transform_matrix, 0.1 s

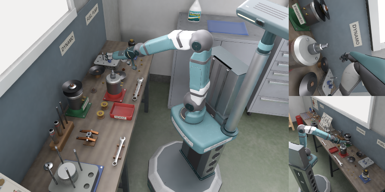R 304 -465 191, -11 -53 -84, 82 -53 22, 96, tips 15 -28 114, 21 121 114, 4 122 116. Base. Camera 667 636 986, -32 -65 -68, -90 44 1
matrix: 0.561 0.820 -0.114 0.304 0.662 -0.526 -0.533 -0.465 -0.497 0.224 -0.838 0.191; gripper: 0.096; thumb: 0.015 -0.028 0.114; index: 0.021 0.121 0.114; middle: 0.004 0.122 0.116
base: 0.000 0.000 0.000

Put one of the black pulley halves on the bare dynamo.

matrix: 0.532 0.829 -0.174 0.290 0.659 -0.534 -0.529 -0.500 -0.531 0.167 -0.830 0.154
